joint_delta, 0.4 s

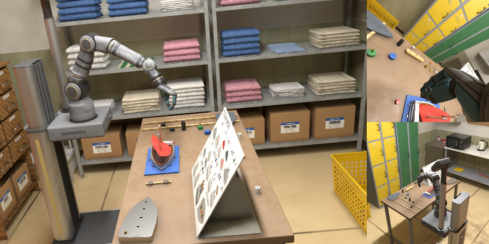R joints 19 21 0 98 -31 30 33, 529 -201 177, -10 -12 -99, 85 -53 -2, 0, tips 13 36 104, 18 43 105, 4 41 105. Torso joints 577. Base. Camera 587 -1821 728, 0 93 -36, 100 -3 -9

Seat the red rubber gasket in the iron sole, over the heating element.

R526499477502497484623500t500503499i500497499m500500500 B500500500
